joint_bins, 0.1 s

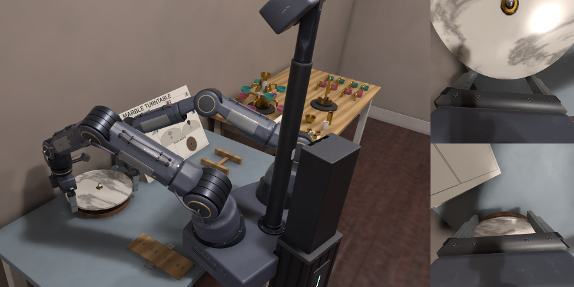R joints -34 83 0 45 -17 63 -41, 545 170 50, 1 5 -100, -99 10 0, 110. L joints 24 54 5 66 -24 56 -105, 568 399 51, 0 -5 -100, -99 10 -1, 110. Torso joints 529. Base. Camera -565 805 963, 62 -61 -50, -67 -74 7

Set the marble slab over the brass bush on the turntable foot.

128 127 128 130 128 127 128 255 129 128 128 127 128 129 127 255 128 128 128 128
